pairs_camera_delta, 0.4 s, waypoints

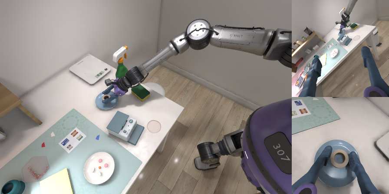R -211 0 806, -76 47 45, -15 -80 58, 43. L 192 269 299, -57 -39 72, 81 -17 56, 100. Camera 695, 2 -59 -81

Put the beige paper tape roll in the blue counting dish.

R: position x=+0 y=+10 z=+12 grip=-5 | L: position x=+0 y=+0 z=+0
